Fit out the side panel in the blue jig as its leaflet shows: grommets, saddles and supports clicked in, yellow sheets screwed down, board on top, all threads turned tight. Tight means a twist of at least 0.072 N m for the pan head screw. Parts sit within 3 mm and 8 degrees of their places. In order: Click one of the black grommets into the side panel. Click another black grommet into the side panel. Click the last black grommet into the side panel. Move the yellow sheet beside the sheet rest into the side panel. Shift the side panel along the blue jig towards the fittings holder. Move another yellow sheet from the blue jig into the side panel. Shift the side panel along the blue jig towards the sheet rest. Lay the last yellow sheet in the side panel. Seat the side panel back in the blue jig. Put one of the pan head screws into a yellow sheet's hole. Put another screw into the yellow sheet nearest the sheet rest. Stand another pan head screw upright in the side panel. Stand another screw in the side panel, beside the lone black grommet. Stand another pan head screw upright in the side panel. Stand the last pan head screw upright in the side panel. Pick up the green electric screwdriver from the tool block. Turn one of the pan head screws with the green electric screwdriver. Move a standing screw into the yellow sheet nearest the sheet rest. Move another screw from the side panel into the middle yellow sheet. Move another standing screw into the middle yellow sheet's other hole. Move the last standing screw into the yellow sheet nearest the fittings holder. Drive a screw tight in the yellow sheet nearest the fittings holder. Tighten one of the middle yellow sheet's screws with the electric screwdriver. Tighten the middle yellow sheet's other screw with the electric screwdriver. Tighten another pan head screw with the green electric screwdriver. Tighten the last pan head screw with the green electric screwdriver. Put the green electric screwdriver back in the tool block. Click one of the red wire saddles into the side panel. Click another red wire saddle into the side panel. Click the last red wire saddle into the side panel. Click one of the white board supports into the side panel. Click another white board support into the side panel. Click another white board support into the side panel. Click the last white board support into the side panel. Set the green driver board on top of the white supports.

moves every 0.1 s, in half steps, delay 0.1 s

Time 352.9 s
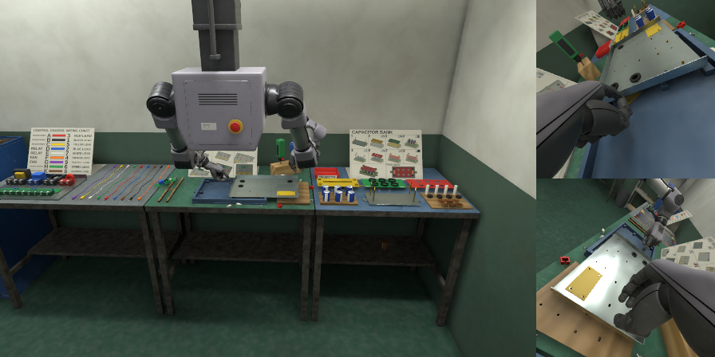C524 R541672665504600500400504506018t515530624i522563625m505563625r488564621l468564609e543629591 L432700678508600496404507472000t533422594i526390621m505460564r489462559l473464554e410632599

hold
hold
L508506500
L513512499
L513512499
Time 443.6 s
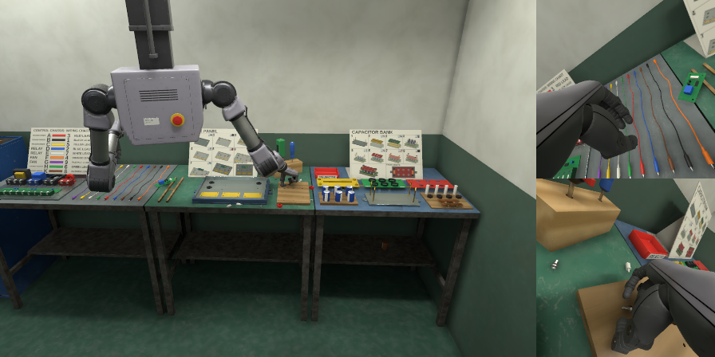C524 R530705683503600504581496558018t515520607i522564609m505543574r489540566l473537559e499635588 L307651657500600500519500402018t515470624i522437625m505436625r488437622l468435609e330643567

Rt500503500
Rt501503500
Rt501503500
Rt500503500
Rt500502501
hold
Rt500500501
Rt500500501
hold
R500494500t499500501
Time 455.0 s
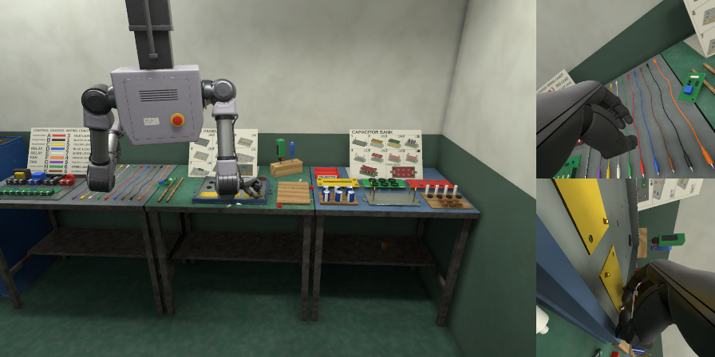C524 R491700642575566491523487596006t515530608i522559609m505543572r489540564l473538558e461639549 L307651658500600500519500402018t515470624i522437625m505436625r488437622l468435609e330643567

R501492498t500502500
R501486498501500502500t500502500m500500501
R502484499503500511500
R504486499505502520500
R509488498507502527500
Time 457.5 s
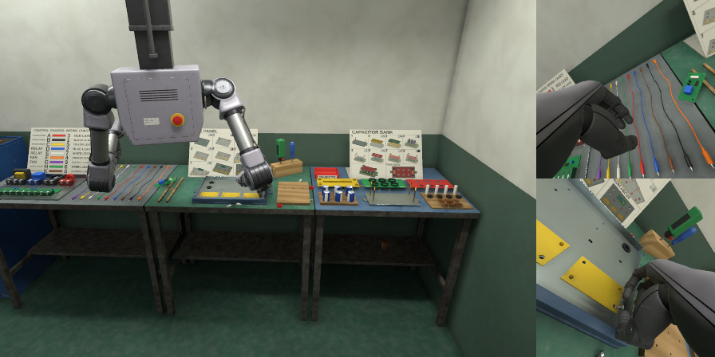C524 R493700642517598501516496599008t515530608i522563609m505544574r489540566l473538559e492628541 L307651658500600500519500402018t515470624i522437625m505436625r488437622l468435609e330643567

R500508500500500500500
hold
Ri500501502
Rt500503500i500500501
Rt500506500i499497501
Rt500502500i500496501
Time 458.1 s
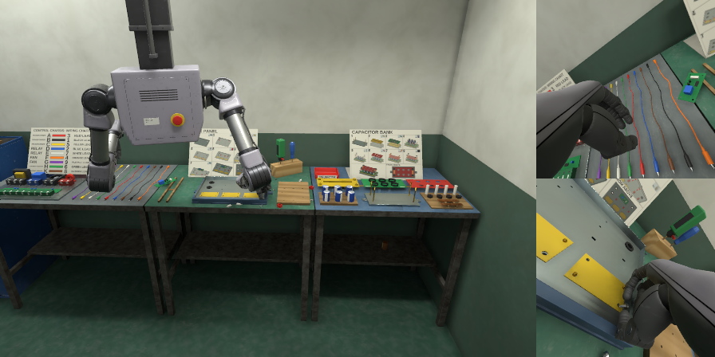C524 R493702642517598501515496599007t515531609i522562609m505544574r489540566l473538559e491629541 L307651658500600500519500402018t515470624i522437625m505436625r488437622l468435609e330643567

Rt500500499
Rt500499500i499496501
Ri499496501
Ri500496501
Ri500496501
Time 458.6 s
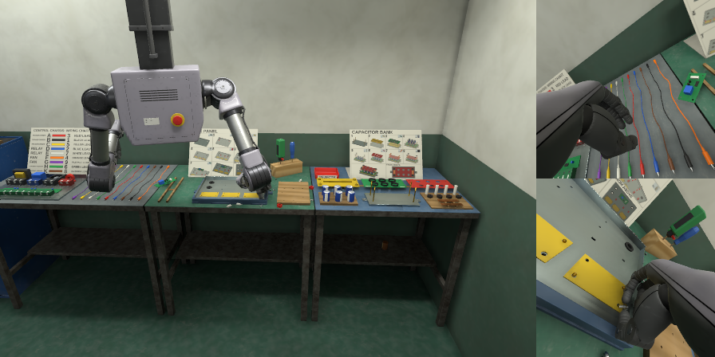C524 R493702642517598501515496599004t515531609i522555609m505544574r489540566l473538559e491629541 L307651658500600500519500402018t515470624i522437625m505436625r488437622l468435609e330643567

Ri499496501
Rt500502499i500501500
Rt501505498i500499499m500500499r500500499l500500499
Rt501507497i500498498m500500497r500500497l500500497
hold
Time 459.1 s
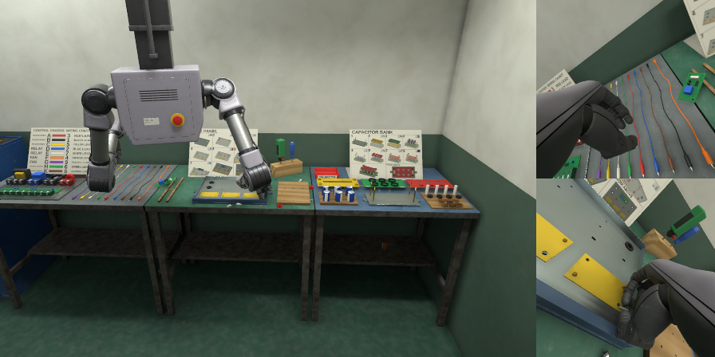C524 R493702642517598501515496599001t515532608i521552608m505544574r489540565l473538559e491629541 L307651657500600500519500402018t515470624i522437625m505436625r488437622l468435609e330643567

Rt501506498i500497499m500500497r500500497
Rm500500497r500500497l500500498
Rm500500497l500500498
R499502502m500500497r500500497l500500498
R499500502i500499500m500500497l500501498
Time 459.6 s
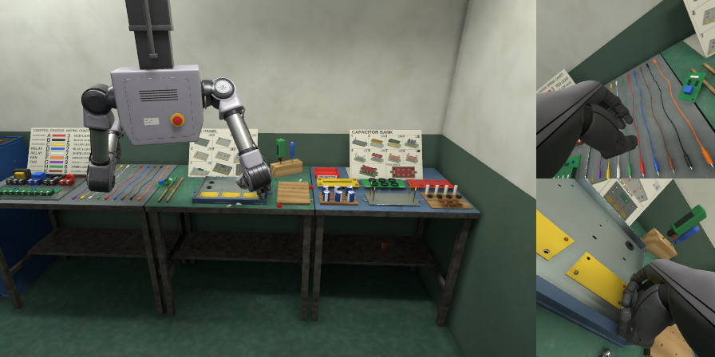C524 R493702642517598501515496599000t515534608i521549607m505544569r489540561l473538555e491628541 L307651657500600500519500402018t515470624i522437625m505436625r488437622l468435609e330643567

R500492500t501505499m500500497r500501497l500501498
R502482501t501506499i500498500m500500497l500501498
R501468502t501505499m500500497r500501498l500501498
R501460502m500501499r500502499
R500472500
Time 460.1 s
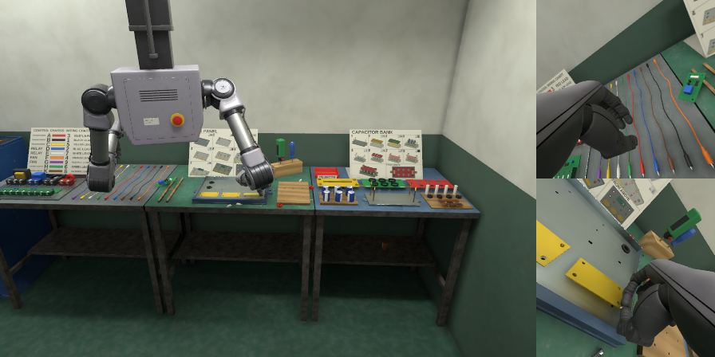C524 R493697642517598501515496599000t515536608i521550609m505544564r488541557l472539552e493627540 L307651657500600500519500402018t515470624i522437625m505436625r488437622l468435609e330643567

Rt500501499i500498499r500500501l500500501
Rm500500502r500499502l500500502
Rm500499503r500499503l500499502
R505496505500502500500t501502500i500498499l500499502
R528482534498514499500
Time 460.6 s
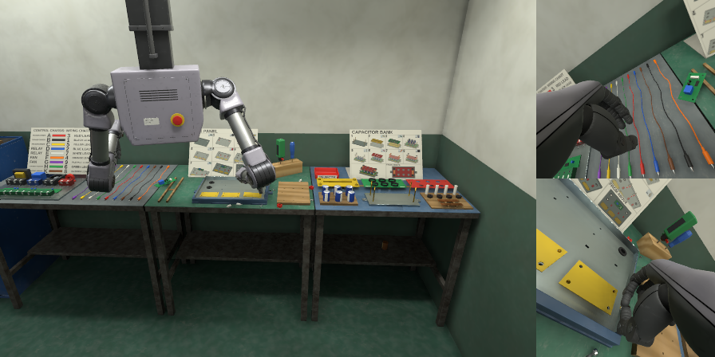C524 R493695642517598501516496599000t515536608i521550608m505544566r488541559l473539553e495626540 L307651658500600500519500402018t515470624i522437625m505436625r488437622l468435609e330643567

R553468566496526499500
R567472582497532497500
R569486582499536498500t500502499i500497498
R570498580499538498500i500496498
R570504578499538498500t501503499i500496497m500501499r500500499l500501499
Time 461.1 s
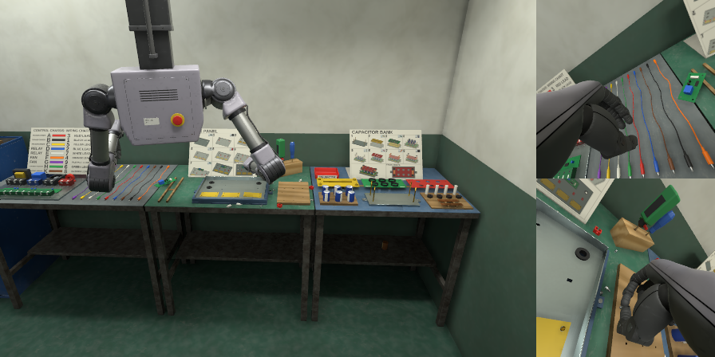C524 R509689660517598494542498591000t515536608i521550609m505544567r488542560l473539554e504628558 L307651657500600500519500402018t515470624i522437625m505436625r488437622l468435609e330643567

R568510574501536498500t501504499i500495497m500501498l500501498
R566518571502538499500m500501498r500501498
R563532566504538499500t501504498m500500497r500501498l500501498
R555542558504534499500r500501498
R537548539502524499500i500495496m500500498
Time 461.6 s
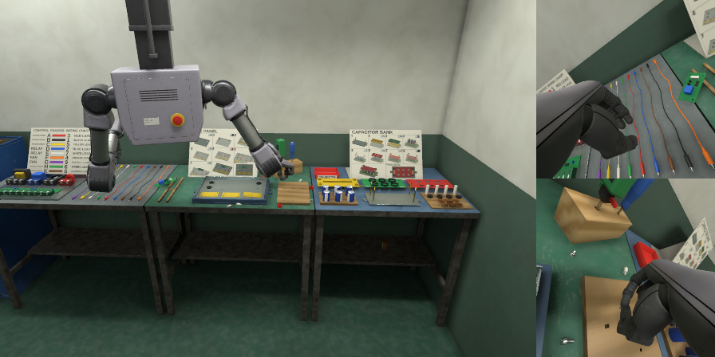C524 R525694677515598490568497573000t515537608i521549609m505545565r488542558l472540552e502634583 L307651658500600500519500402018t515470624i522437625m505436625r488437622l468435609e330643567

R518544519501510498500
R505536503
R501524498
Rt501503499i500496497r500500499
Rt501502500i500498498m500500501r500500501
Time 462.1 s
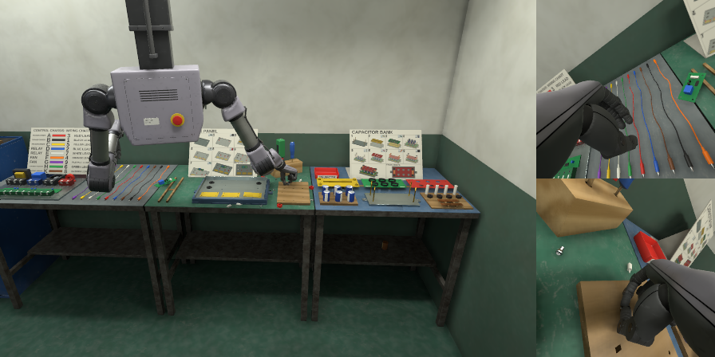C524 R531704683514598489576497565000t515536608i521549609m505545563r488543557l472540551e495636593 L307651657500600500519500402018t515470624i522437625m505436625r488437622l468435609e330643567

R500502500t501501500m500500503r500499502l500499502
Rm500499504r500499503
Rt500501500i500498499m500499502
Ri500499500m500500499r500500499l500500499
Rt500499500i500501500m500501497r500501498l500501498
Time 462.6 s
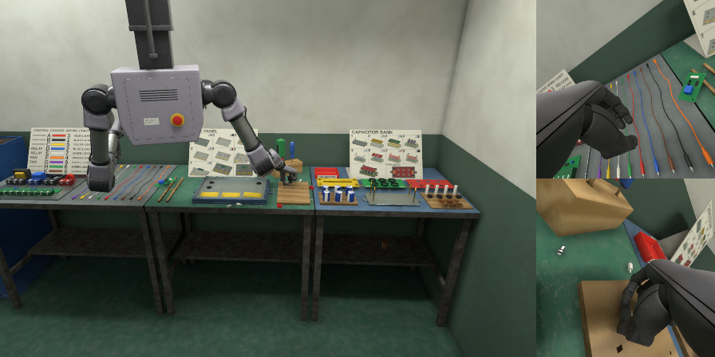C524 R531704683514598489576496565000t515536608i521550609m505544566r488542559l472539553e495636593 L307651658500600500519500402018t515470624i522437625m505436625r488437622l468435609e330643567

hold
Ri500501500
Rt500498500i500501500
Rt500497500i500505500m500499503r500499502l500499502
Rt500494500i501510501m500499506r500499505l501498505
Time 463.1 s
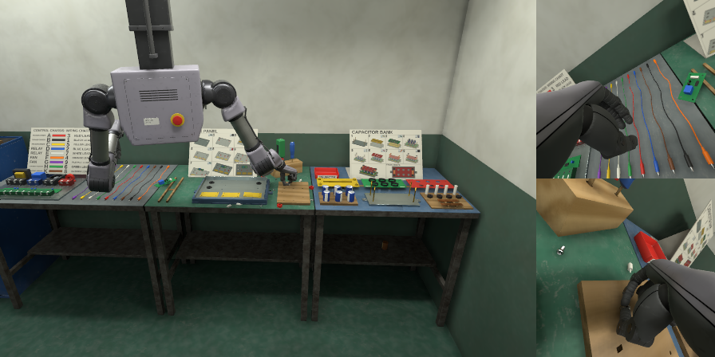C524 R531704683514598489576497565000t515534608i521551609m505545563r488543557l472540551e495636593 L307651658500600500519500402018t515470624i522437625m505436625r488437622l468435609e330643567

Rt500494500i501510501m500500506r500499505l501498506
Rt500496500m500500506r500499505
Ri500503500m500500505r500499504l500499503
Rr500499503
R500496500
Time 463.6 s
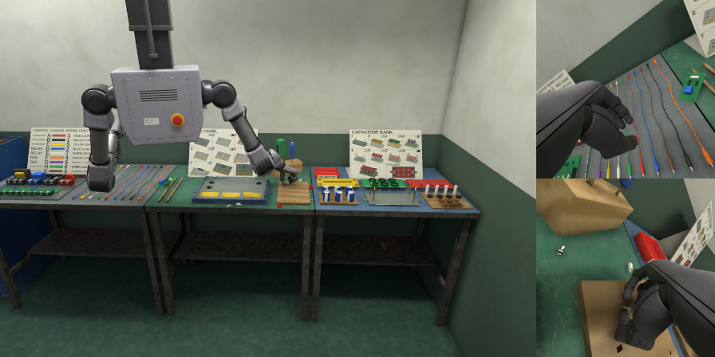C524 R531704683514598489576497565009t515529608i522562610m505544573r489541565l473537558e495636593 L307651658500600500519500402018t515470624i522437625m505436625r488437622l468435609e330643567

R500484500m500500501l500500501
R500474500502500501500t500501500r500500501
R500470500t500502500
R501472498503500503500
R503480497509498515500
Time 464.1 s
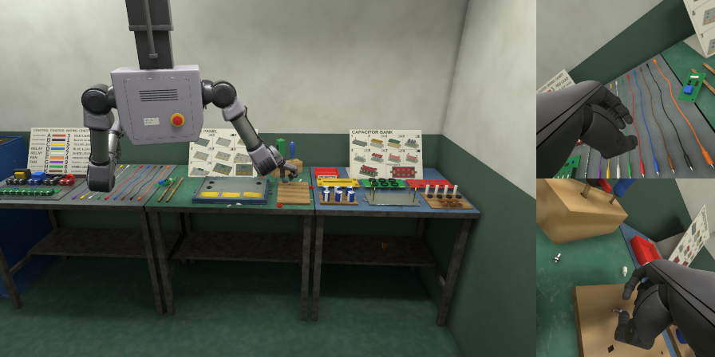C524 R531699683514599490576496565008t515530608i522562610m505544574r489540566l473537559e497635591 L307651657500600500519500402018t515470624i522437625m505436625r488437622l468435609e330643567

R508488494516494525500
R511492490520492528500
R509496488519492530500
R509500490521492530500
R508500492521492530500
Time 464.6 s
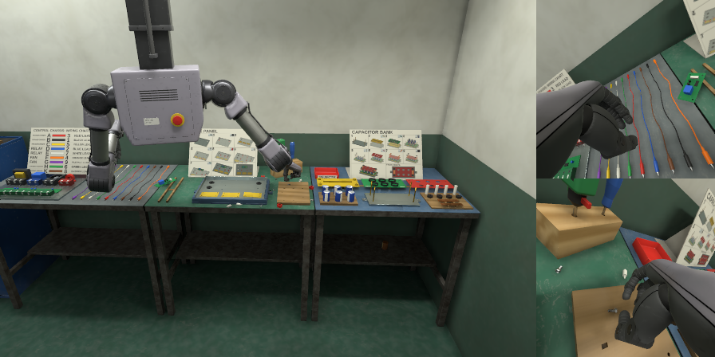C524 R532696681491599506572503570008t515530608i522562610m505544574r489540566l473537559e511627582 L307651657500600500519500402018t515470624i522437625m505436625r488437622l468435609e329643567

R509500490519492530500
R508502492518492527500
R505500495512496516500
hold
R500500500
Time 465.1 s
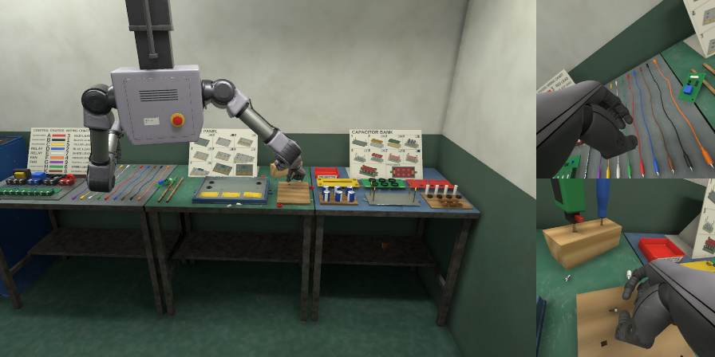C524 R533696680470593519566507574008t515530608i522562610m505544574r489540566l473537559e521618577 L307651657500600500519500402018t515470624i522437625m505436625r488437622l468435609e330643567

hold
R501502502499498502500
R498514508495486503500
R494524515493476502500
R492530514496484501500
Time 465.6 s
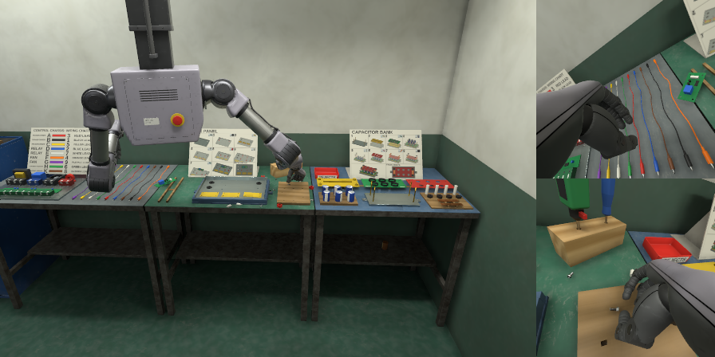C524 R532698681467593515561509579008t515530608i522562610m505544574r489540566l473537559e521618579 L307651657500600500519500402018t515470624i522437625m505436625r488437622l468435609e330643567

R494532507498494499500
R496528501500498500500
R498520499
R502510501
hold
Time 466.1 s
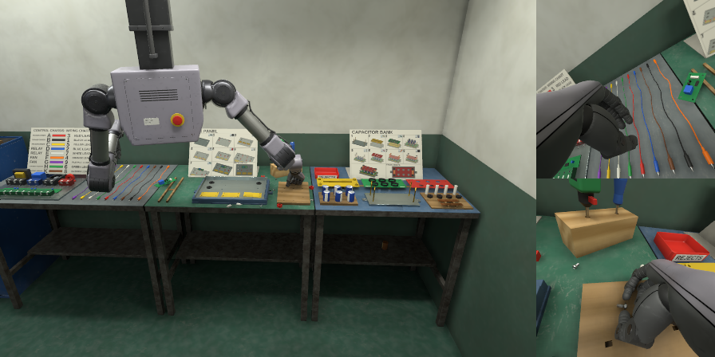C524 R531705683466593512556510582008t515530608i522561609m505544574r489540566l473537559e516623584 L307651658500600500519500402018t515470624i522437625m505436625r488437622l468435609e330643567

Ri500501501
Rt501503499i500498500m500500498r500500498l500500499
Rm500500497r500500497l500500497
R499504496m500500497
Rt500502500m500500497r500500497l500500497
Ri500499500m500500497r500500497l500501498
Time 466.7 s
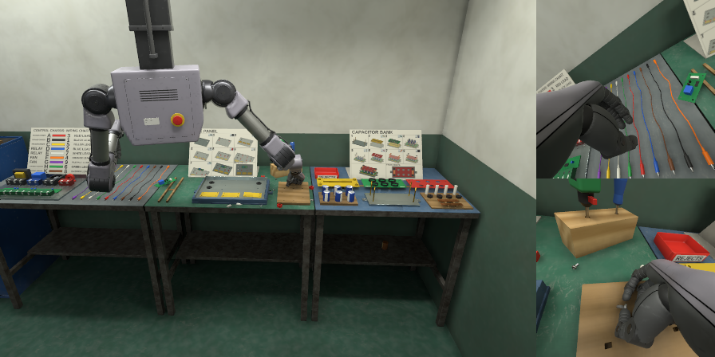C524 R531705683466593512556510582004t516532607i522560608m505544571r489540563l473537557e516624584 L307651658500600500519500402018t515470624i522437625m505436625r488437622l468435609e330643567

Ri500498500m500500497
Rt500501500r500501498l500501499
Ri500498500
R500500500500500500500t500501500i500498500m500500499
Rt500501500
Rt500502500
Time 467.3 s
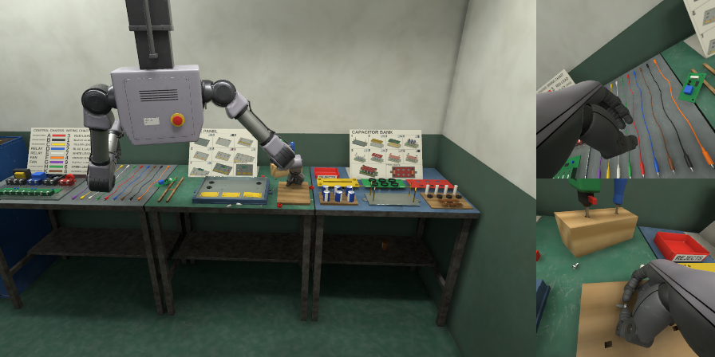C524 R531705683466593512556510582002t516534607i522558608m505544568r488541560l473539555e516623584 L307651658500600500519500402018t515470624i522437625m505436625r488437622l468435609e330643567

Ri500499500
Ri500499500
hold
Rt500502500i500498500
R500498500
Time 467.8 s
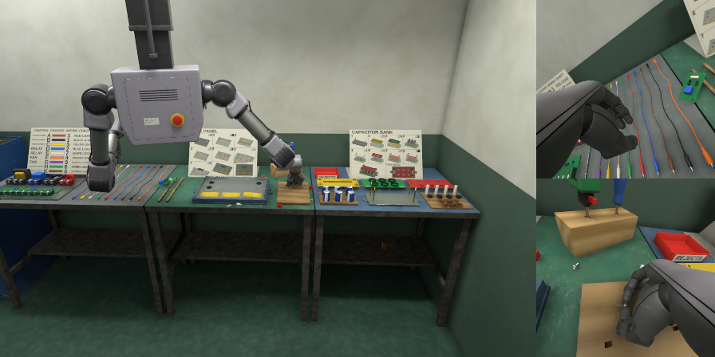C524 R531705683466593512556510582000t516535608i522556608m505544567r488541560l473539555e516623584 L307651657500600500519500402018t515470624i522437625m505436625r488437622l468435609e330643567

hold
hold
Rm500500501
hold
hold
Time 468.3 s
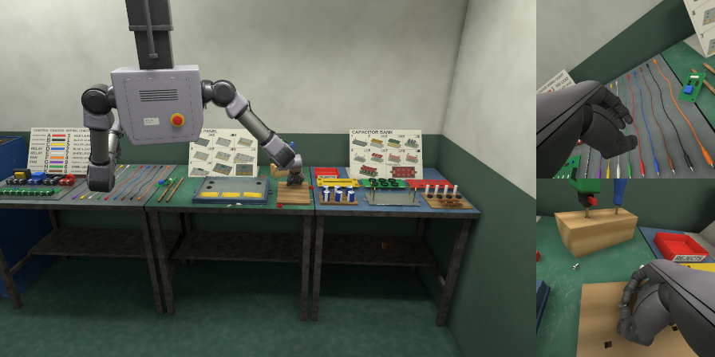C524 R531705683466593512556510582000t516536608i522555609m505544567r488541560l473539555e516623584 L307651658500600500519500402018t515470624i522437625m505436625r488437622l468435609e330643567

R498492499i500498500
R498480499498500499500r500500501
R501468498t500502499
R502460501i500498499
R502472501
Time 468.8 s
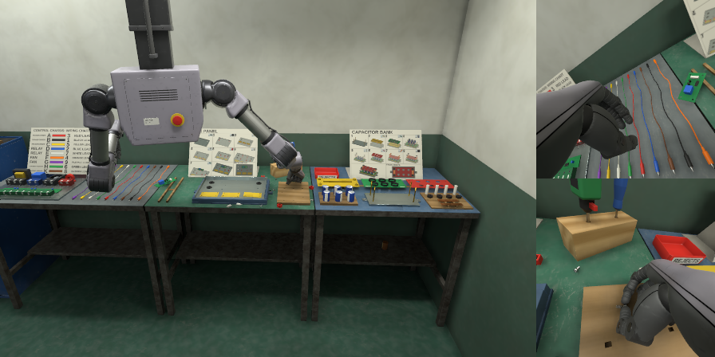C524 R531701682466593512557510582000t516536608i522555609m505544568r488541561l473539555e518621582 L307651658500600500519500402018t515470624i522437625m505436625r488437622l468435609e330643567

hold
hold
Rt500502500
R495498497501500498500
R466484472497494487500
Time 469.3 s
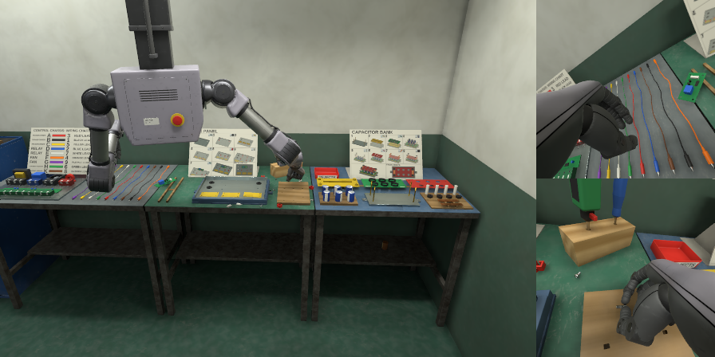C524 R531697682466593512556510582000t516536608i522555609m505544568r488541561l473539555e521618581 L307651657500600500519500402018t515470624i522437625m505436625r488437622l468435609e330643567

R436472446494490476500
R422474434493488471500
R416480433493486471500
R412486432493484471500
R413492430494486469500
